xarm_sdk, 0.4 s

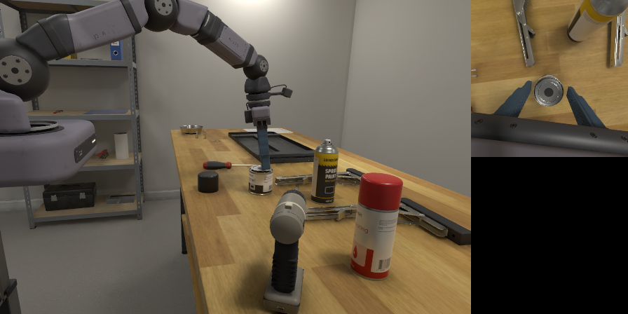R 604 200 96, 13 -3 -99, -26 -97 0, 80. Camera 308 -626 327, 23 94 -24, 97 -24 2
arm.set_servo_cartesian([603.8, 200.0, 96.2, -180.0, -7.7, -15.2])
arm.set_gripper_position(531)

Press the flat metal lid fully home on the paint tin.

arm.set_servo_cartesian([604.3, 199.7, 98.2, -179.9, -7.7, -15.1])
arm.set_gripper_position(266)
